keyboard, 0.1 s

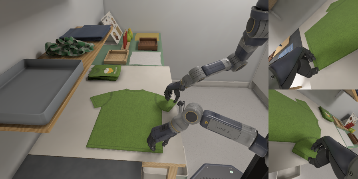R 210 663 831, 0 100 0, -78 0 62, 28, tips 15 25 124, 21 68 125, 4 68 125, -12 69 122, -28 71 109. L 99 664 514, 0 100 0, 100 0 -9, 28, tips 15 -26 125, 21 -68 125, 4 -69 125, -12 -69 122, -28 -71 109. Base. Camera 1505, -1 57 82, 100 2 0

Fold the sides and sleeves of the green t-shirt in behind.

R> a1 f3 w1 L> f3
